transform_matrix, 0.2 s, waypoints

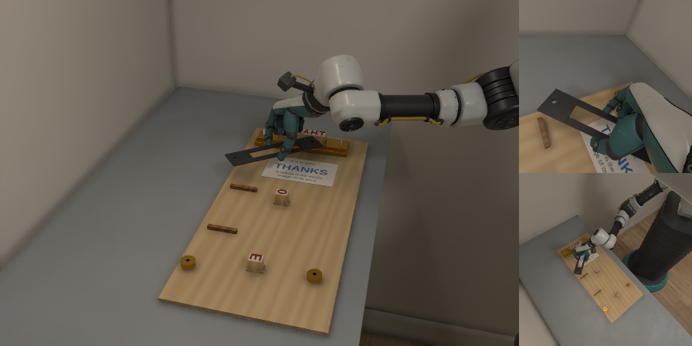R 471 -549 66, 30 6 -95, 19 -98 0, 27, tips 16 18 124, 15 75 125, 6 45 63, -10 43 56, -22 42 51. Base. Camera 785 439 654, -23 -81 -53, -96 27 1
matrix: 0.933 0.189 0.305 0.471 0.179 -0.982 0.060 -0.549 0.311 -0.001 -0.950 0.066; gripper: 0.027; thumb: 0.016 0.018 0.124; index: 0.015 0.075 0.125; middle: 0.006 0.045 0.063; ring: -0.010 0.043 0.056; little: -0.022 0.042 0.051
base: 0.000 0.000 0.000

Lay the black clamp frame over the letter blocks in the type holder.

matrix: 0.948 -0.089 0.305 0.433 -0.085 -0.996 -0.028 -0.586 0.306 0.000 -0.952 0.069; gripper: 0.012; thumb: 0.017 0.039 0.120; index: 0.018 0.054 0.121; ring: -0.010 0.042 0.056; little: -0.021 0.042 0.051
